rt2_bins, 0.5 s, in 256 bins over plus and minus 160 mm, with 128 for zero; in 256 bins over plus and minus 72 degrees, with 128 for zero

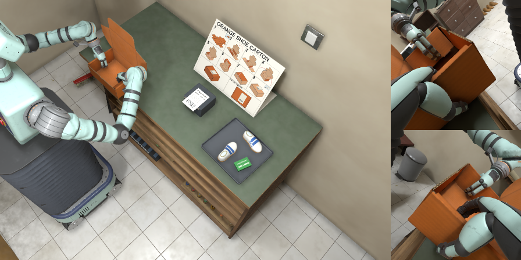R 469 -87 38, -2 4 -100, 0 100 4, 57, tips 13 9 105, 18 78 105, 3 78 105. L 472 106 16, -8 -1 -100, 0 100 -1, 3, tips 13 -28 104, 17 -44 104, 4 -45 103. Base. Camera -51 -1024 1503, 36 31 -88, 70 -71 4

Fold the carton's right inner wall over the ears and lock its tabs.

0 128 127 126 126 130 128 120 128 130 127 128 121 128 128 123 128 128 128 128 128 128 128 255 128 128 128 128 128 128 128 128 128 128 128 128
